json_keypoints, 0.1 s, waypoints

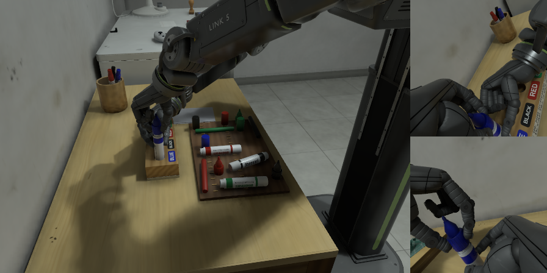R 575 118 827, -16 93 -34, 98 18 2, 7, tips 13 26 104, 13 53 105, 6 38 53, -9 36 47, -18 35 43. L 572 123 871, -4 -3 -100, -83 56 1, 15, tips 13 -26 104, 20 -54 105, 5 -54 105, -8 -34 53, -18 -33 48. Base. Camera 555 682 1195, -13 -83 -54, -99 16 -1
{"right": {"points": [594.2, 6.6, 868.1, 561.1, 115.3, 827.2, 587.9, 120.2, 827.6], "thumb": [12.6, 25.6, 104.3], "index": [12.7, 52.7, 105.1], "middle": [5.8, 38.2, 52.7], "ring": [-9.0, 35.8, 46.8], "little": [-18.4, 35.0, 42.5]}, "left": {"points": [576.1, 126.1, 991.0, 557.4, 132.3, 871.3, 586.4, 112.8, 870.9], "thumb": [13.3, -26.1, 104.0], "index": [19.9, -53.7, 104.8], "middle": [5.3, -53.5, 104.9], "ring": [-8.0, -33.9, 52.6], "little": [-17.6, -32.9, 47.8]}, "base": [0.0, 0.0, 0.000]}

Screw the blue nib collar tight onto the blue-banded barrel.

{"right": {"points": [593.2, 6.9, 867.4, 564.4, 116.8, 827.3, 584.1, 120.2, 827.5], "thumb": [14.7, 45.9, 97.3], "index": [15.7, 34.5, 98.2], "middle": [5.8, 38.3, 52.7], "ring": [-9.1, 36.0, 46.5], "little": [-18.1, 35.0, 42.5]}, "left": {"points": [573.6, 122.4, 993.0, 566.9, 131.2, 873.1, 580.2, 115.3, 873.0], "thumb": [14.0, -37.3, 100.4], "index": [19.0, -48.1, 103.1], "middle": [5.1, -46.4, 102.2], "ring": [-8.1, -34.0, 50.9], "little": [-17.6, -32.9, 48.0]}, "base": [0.6, -0.4, 0.000]}
